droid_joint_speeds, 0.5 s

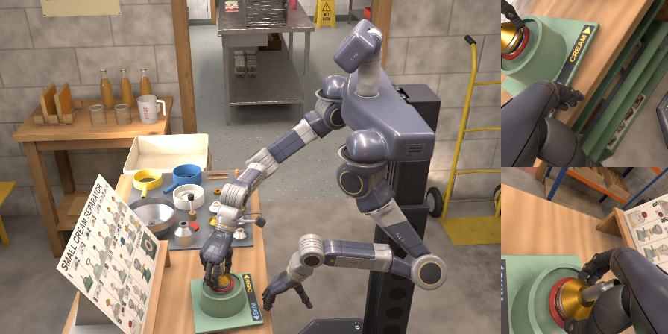R joints -12 56 -63 68 42 -60 10, 462 214 108, 1 1 -100, 50 86 1, 53, tips 15 12 125, 24 80 126, 6 80 126, -10 40 64, -21 39 58. L joints -40 -39 47 126 37 -75 -21, 264 256 38, -23 6 -97, -89 39 23, 96, tips 15 12 123, 21 -106 124, 4 -106 125, -13 -107 122, -28 -104 102. Torso joints 619. Base. Camera 380 1322 1093, -1 -87 -49, -100 2 -2

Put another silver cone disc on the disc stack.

[0.00, 0.00, 0.00, 0.00, 0.00, 0.00, 0.00, 0.25, 0.000, -0.020, 0.000, 0.000, 0.022, 0.000, 0.000, 0.023, 0.000, 0.000, 0.000, 0.000, 0.000, 0.000, 0.002, 0.00, 0.00, 0.00, 0.00, 0.00, 0.00, 0.00, 0.00, 0.000, 0.000, 0.000, 0.000, 0.000, 0.000, 0.000, 0.000, 0.000, 0.000, 0.000, 0.000, 0.000, 0.000, 0.000, 0.000, 0.000, 0.000, 0.000]
